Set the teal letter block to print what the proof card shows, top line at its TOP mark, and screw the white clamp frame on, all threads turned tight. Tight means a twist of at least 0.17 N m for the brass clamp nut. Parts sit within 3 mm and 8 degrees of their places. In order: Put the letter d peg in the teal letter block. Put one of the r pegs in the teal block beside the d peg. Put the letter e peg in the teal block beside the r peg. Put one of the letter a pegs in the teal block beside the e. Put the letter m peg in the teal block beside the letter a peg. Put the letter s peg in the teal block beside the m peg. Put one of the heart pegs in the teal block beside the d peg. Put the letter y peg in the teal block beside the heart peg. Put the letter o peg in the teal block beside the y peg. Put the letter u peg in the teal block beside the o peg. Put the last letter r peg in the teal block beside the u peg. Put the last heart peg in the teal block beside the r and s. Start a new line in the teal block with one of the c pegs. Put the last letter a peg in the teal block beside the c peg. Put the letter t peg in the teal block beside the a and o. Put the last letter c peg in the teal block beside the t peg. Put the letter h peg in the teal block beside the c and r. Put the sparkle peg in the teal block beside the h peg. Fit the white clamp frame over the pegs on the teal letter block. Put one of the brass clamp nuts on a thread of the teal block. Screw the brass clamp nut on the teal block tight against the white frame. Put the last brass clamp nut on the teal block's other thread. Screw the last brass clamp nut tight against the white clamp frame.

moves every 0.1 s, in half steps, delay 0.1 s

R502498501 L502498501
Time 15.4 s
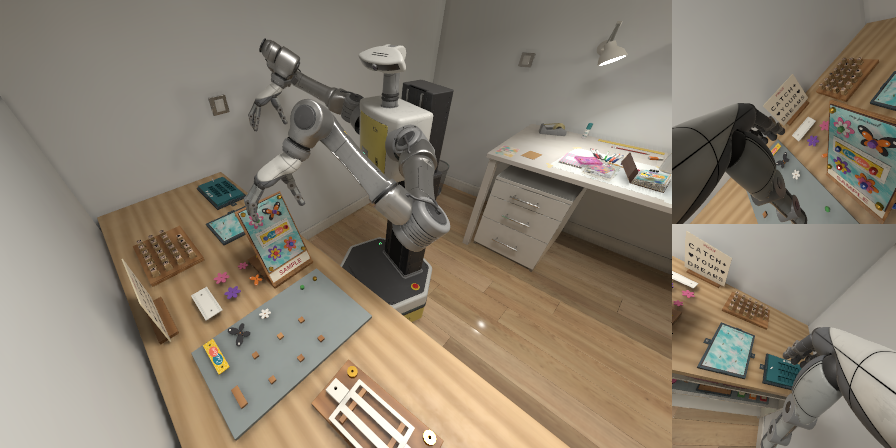C540 R434597530500600500407500463104t509490633i525612635m507613635r489613631e441567622 L460604397500600500593500537104t509510633i525388635m507387635r489387631e548607378

R502496501 L502494501
R500486502e498490499 L502486501e496490501
R500474502e498476500 L500474502e496476501
R503462503e498464500 L503462503e498464500
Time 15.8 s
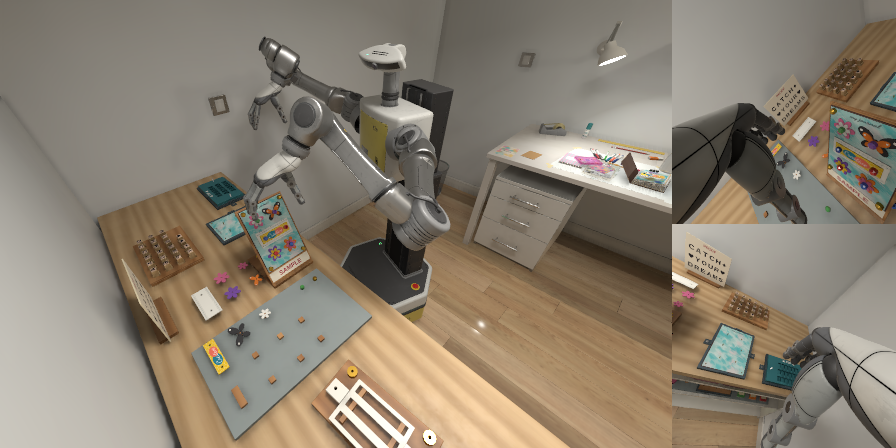C540 R434594530500600500407500463104t509490633i525612635m507613635r489613631e441566622 L460602397500600500593500537104t509510633i525388635m507387635r489387631e547606378

R503454503e500458498 L503452503e496458501
R502446501e499456496 L502444501e492452502
R502448501e499458496 L502446501e492454502
R502456501e498462499 L502456501e496460501
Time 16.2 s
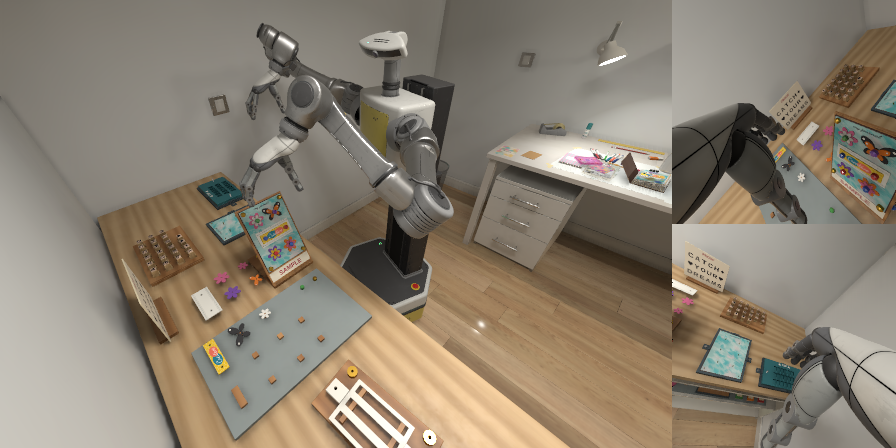C540 R434584530500600500407500463104t509490633i525612635m507613635r489613631e441557622 L460591397500600500593500537104t509510633i525388635m507387635r489387631e547597378

R500460502e498464499 L500462502e496464501
R502460501e498464499 L500460502e496462501
R502460501e498464499 L502460501e496464501
R503460503e498462499 L503458503e496462501
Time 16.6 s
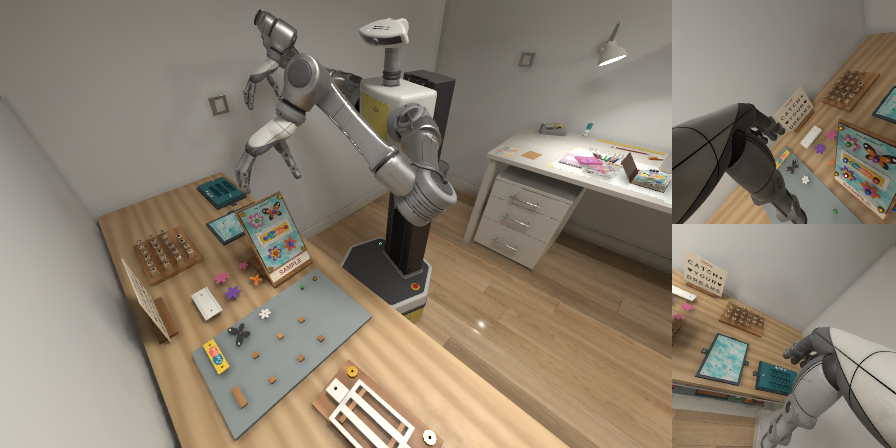C540 R434575530500600500407500463104t509490633i525612635m507613635r489613631e441548622 L459582397500600500593500537104t509510633i525388635m507387635r489387631e547588378

R503458503e498460500 L503458503e496460501
R502456501e498458499 L502454501e496458501
R502456501e498458499 L502454501e496458501
R500454502e500458498 L502452501e496456501
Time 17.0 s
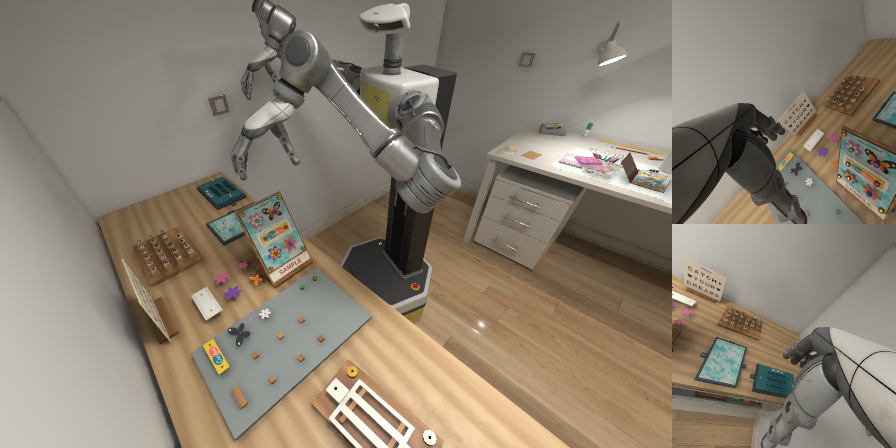C540 R434566530500600500407500463104t509490633i525612635m507613635r489613631e441539622 L460573397500600500593500537104t509510633i525388635m507387635r489387631e547579378

R500456502e500462498 L502456501e496460501
R502462501e498466499 L503462503e496466501
R502464501e498466499 L503464503e496466501
R503468503e498468500 L500468502e498468500
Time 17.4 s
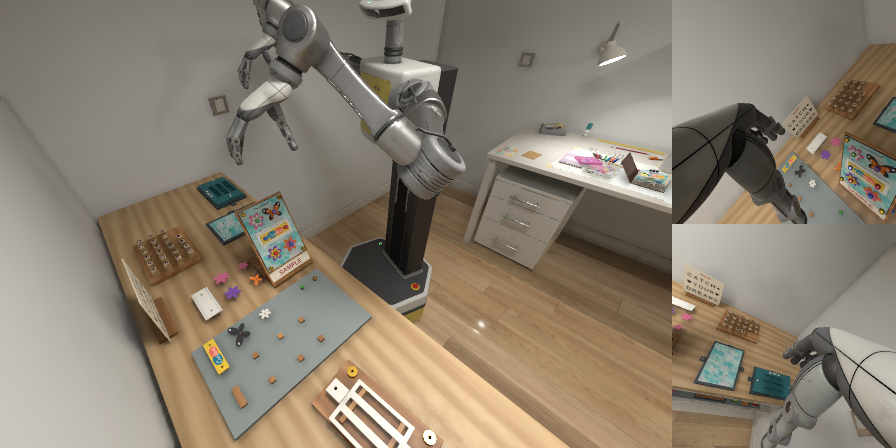C540 R434557530500600500407500463104t509490633i525612635m507613635r489613631e441530622 L460564397500600500593500537104t509510633i525388635m507387635r489387631e547569378

R503478503e496474501 L500478502e500476500
hold
L502496501
hold
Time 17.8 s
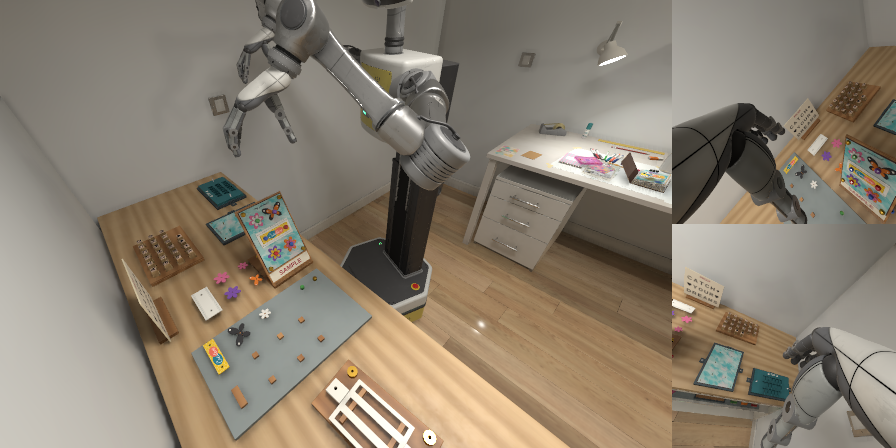C540 R434554530500600500407500463104t509490633i525612635m507613635r489613631e441524623 L460561397500600500593500537104t509510633i525388635m507387635r489387631e548564378

hold
hold
B500500501
B502500507
B505499518
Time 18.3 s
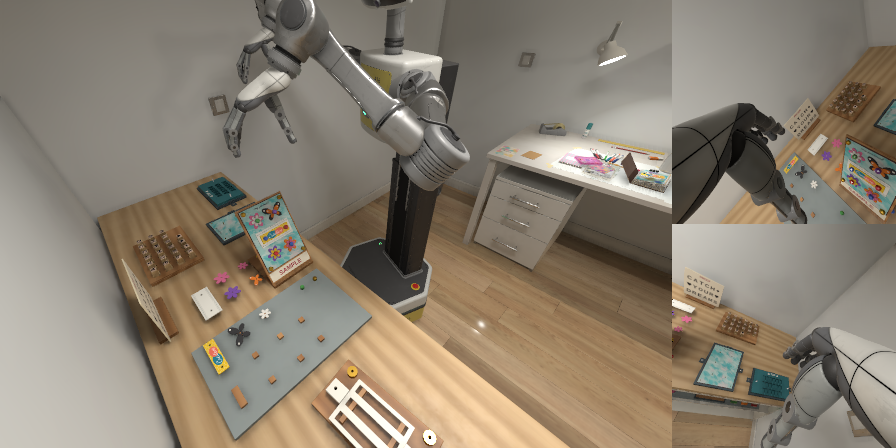C540 R434554530500600500407500463104t509490633i525612635m507613635r489613631e441524622 L460561397500600500593500537104t509510633i525388635m507387635r489387631e548564378

B509498531
B513497544
B516496554
B518496562
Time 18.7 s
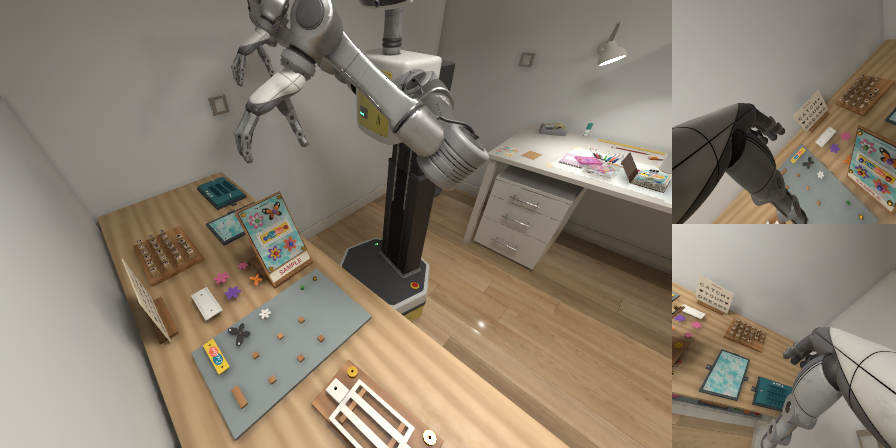C540 R431554518500600500411500454104t509490633i525612635m507613635r489613631e430524610 L469561388500600500589500546104t509510633i525388635m507387635r489387631e558564376

B521496569
B522496574
B522496576
B521497574
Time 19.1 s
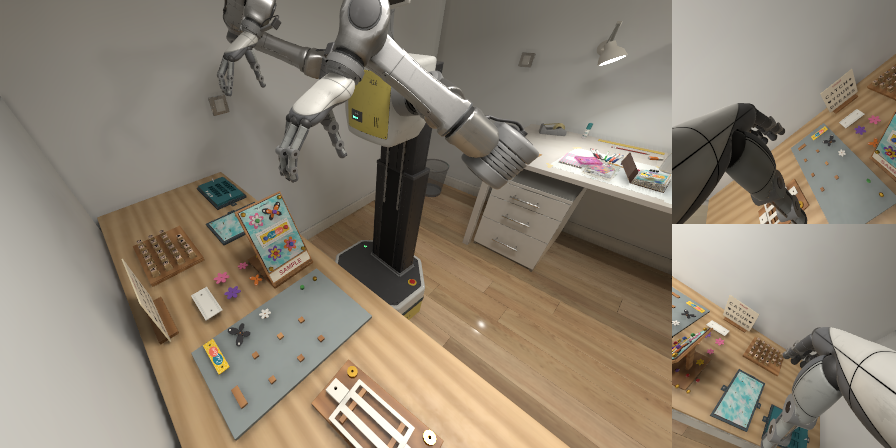C540 R429554489500600500422500437104t509490633i525612635m507613635r489613631e409524580 L492561370500600500578500563104t509510633i525388635m507387635r489387631e582564377

B521497571
B519496564
B516496557
B513497547
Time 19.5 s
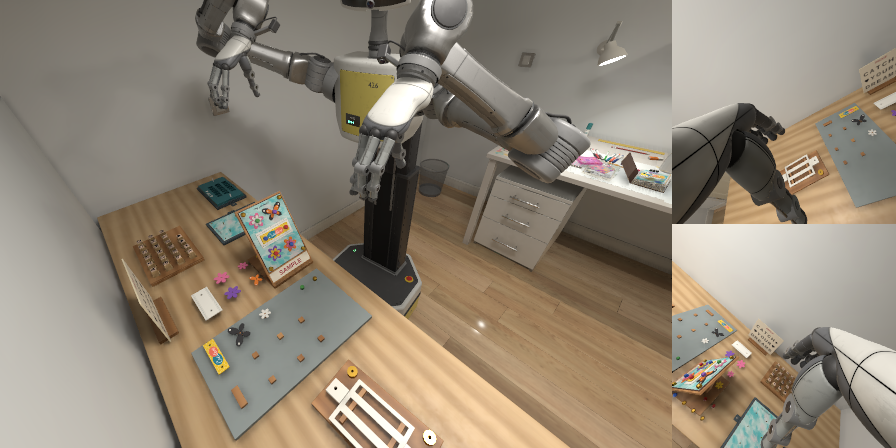C540 R433554459500600501437500422104t509490633i525612635m507613635r489613631e394524543 L520561355500600501563500578104t509510633i525388635m507387635r489387631e607564382

B510498535
B507499522
hold
hold
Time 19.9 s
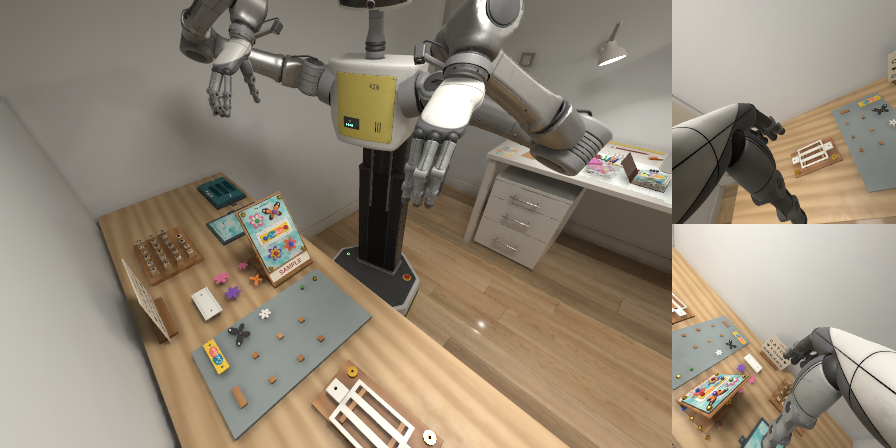C540 R438554444500600500446500416104t509490633i525612635m507613635r489613631e390524524 L536561351500600501554500584104t509510633i525388635m507387635r489387631e619564387

hold
hold
hold
hold
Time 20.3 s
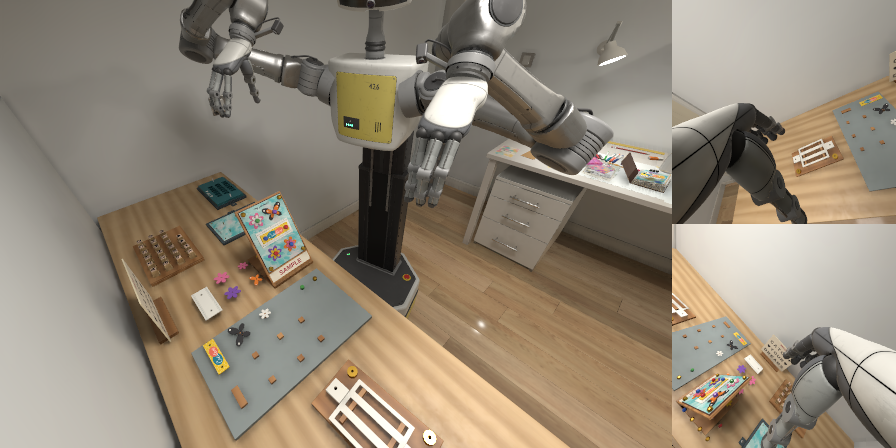C540 R438554444500600500446500416104t509490633i525612635m507613635r489613631e390524523 L536561351500600500554500584104t509510633i525388635m507387635r489387631e619564387

hold
hold
hold
hold
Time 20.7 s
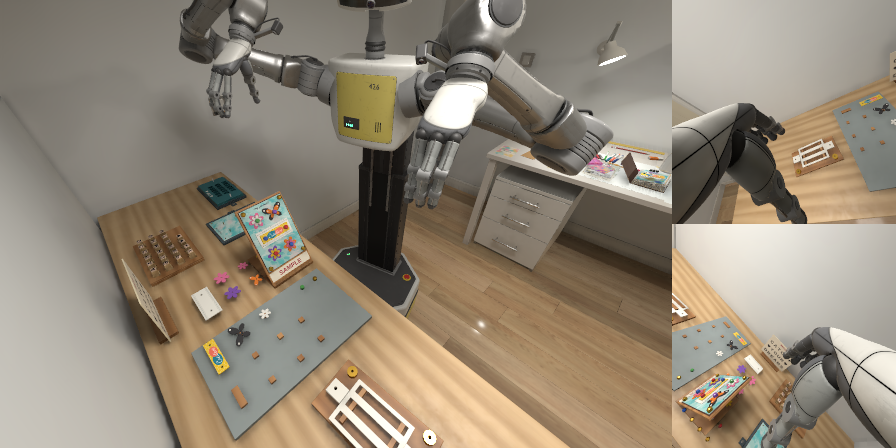C540 R438554444500600500446500416104t509490633i525612635m507613635r489613631e390524523 L536561351500600500554500584104t509510633i525388635m507387635r489387631e619564387

Ri499500500m500493500r500499500
Ri496500500m499472494r499479500
Ri493500500m499446474r499445485
Ri493500499m500446451r500437458
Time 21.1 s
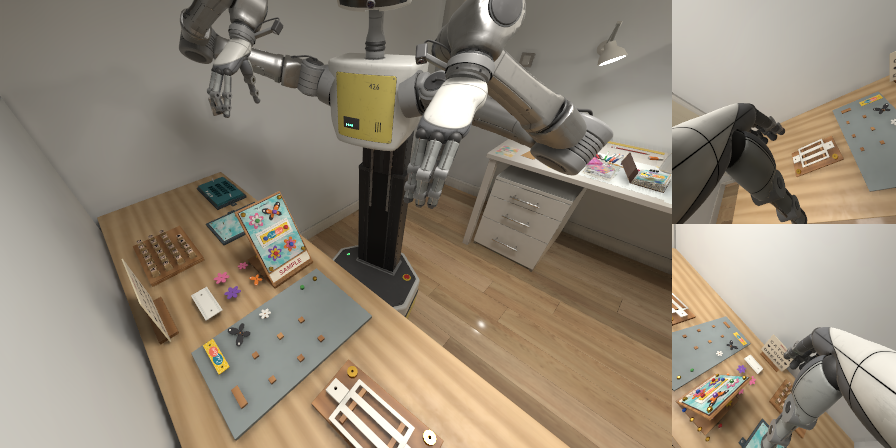C540 R438554444500600500446500416096t509490633i522612635m506592632r488599632e390524523 L536561351500600500554500584104t509510633i525388635m507387635r489387631e619564387

Rr501457444
Ri498502499m501490478r502485458
hold
Rm500499494r501500494
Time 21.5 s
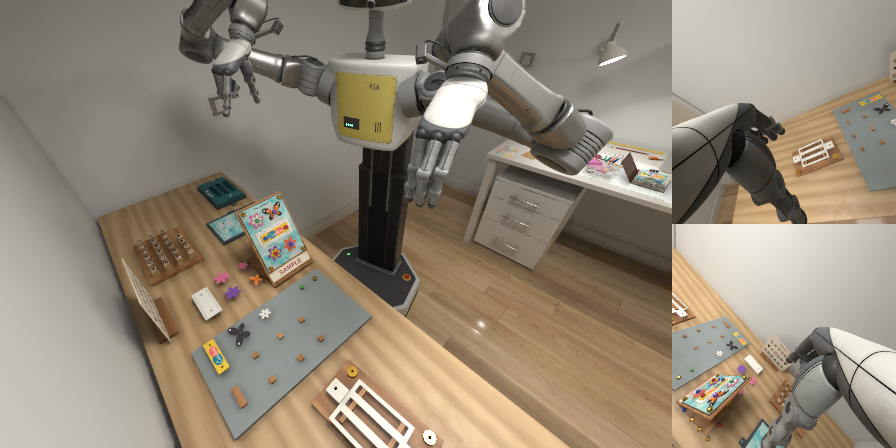C540 R438554444500600500446500416072t509490633i517609635m506548586r489543574e390524523 L536561351500600500554500584104t509510633i525388635m507387635r489387631e619564387

hold
R502500501500500498500
R511504502500500492500
R520508499502502483500
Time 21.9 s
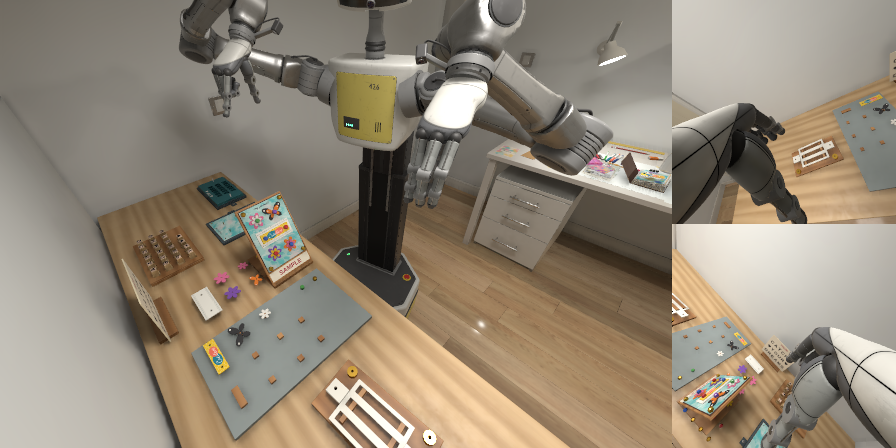C540 R438554444501600500446501416072t509490633i516609635m506547581r490543571e390524523 L536561351500600500554500584104t509510633i525388635m507387635r489387631e619564387

R533512498502504475500
R542512496502506465500
R552512496506506455500
R561508496507510445500
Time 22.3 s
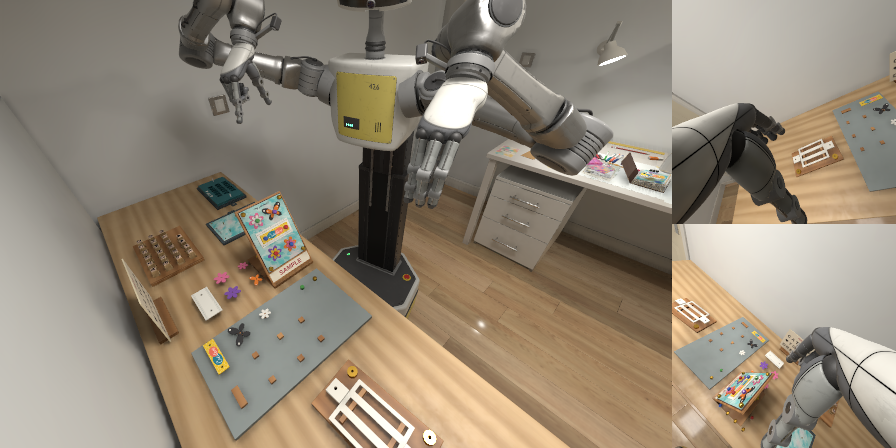C540 R447557443523597502445515418072t509490633i516609635m506547581r490543571e389528521 L536561351500600500554500584104t509510633i525388635m507387635r489387631e619564387

R568502494511514436500
R572492493515518426500
R574480491520524419500
R569464486528528411500e492558483
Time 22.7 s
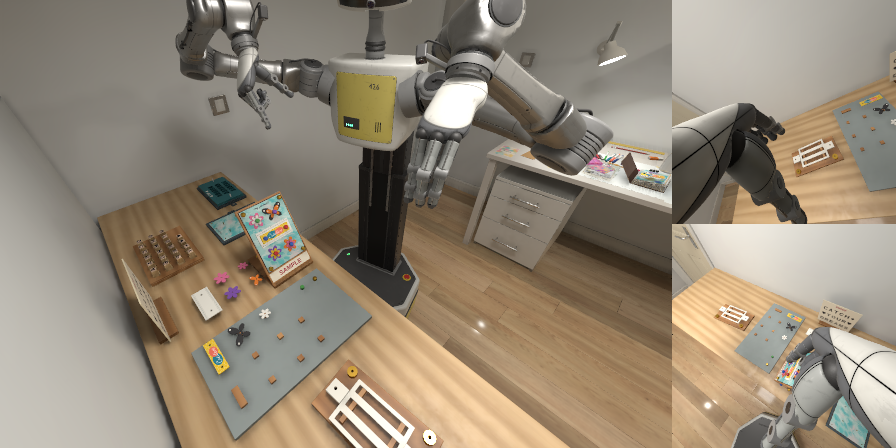C540 R464555441567574505452549427072t509490633i516609635m506547581r490543571e387536516 L536561351500600500554500584104t509510633i525388635m507387635r489387631e619564387

R555446481537532403500e491568488
R537432473545536397500
R515424470555538392500
R495422470565534392500
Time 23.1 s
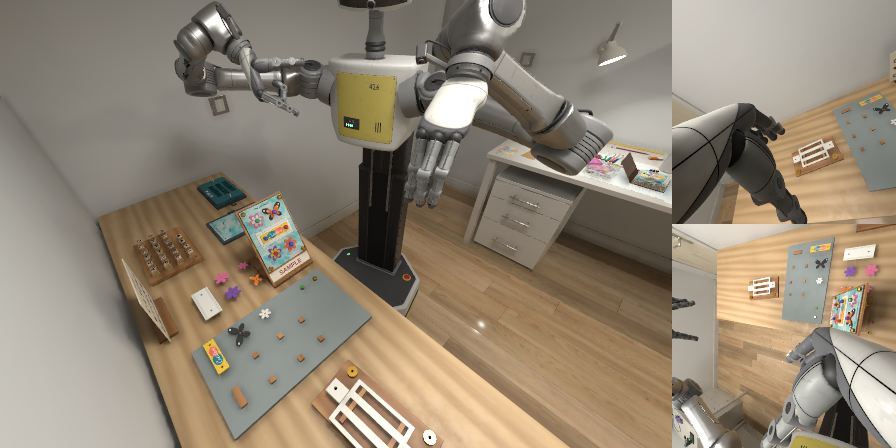C540 R476540435599511496489590458072t509490633i516609635m506547581r490543571e386549513 L536561351500600500554500584104t509510633i525388635m507387635r489387631e619564387

R483428481572524398500e499572502
R481438496579514407500e497554515
R484450510586506414500e497542521
R485460514592498419500e496538528
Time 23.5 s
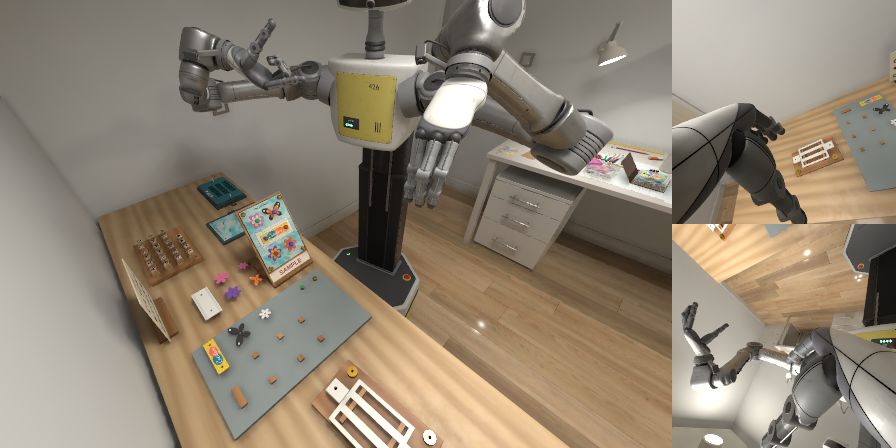C540 R472524430582454467552585509072t509490633i516609635m506547581r490543571e385563514 L536561351500600500554500584104t509510633i525388635m507387635r489387631e619564387

R480472511596490422500e497534530
R476486502603486422500e497532531
R473502490609482423500e498526527
R469522483613480424500e499524529
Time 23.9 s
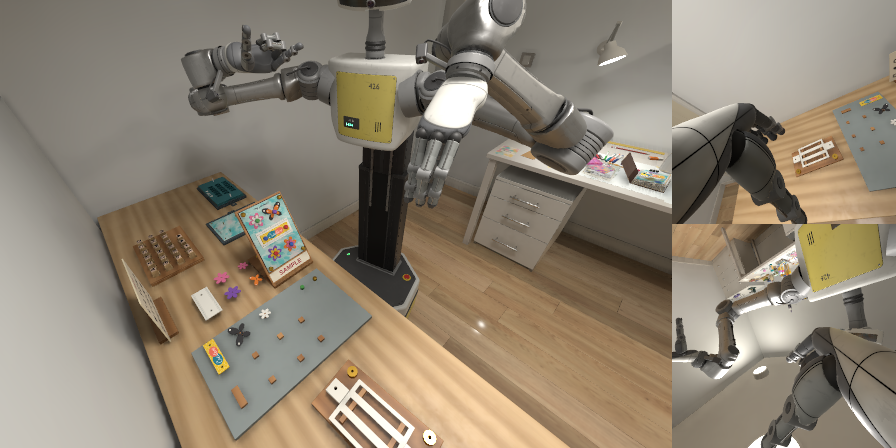C540 R467519429557453432581517556072t509490633i516609635m506547581r490543571e384568521 L536561351500600500554500584104t509510633i525388635m507387635r489387631e619564387

R459546465619488422500
R437570441613508432500
R411584429591532452500e508560533
R390588434573550468500e512572532
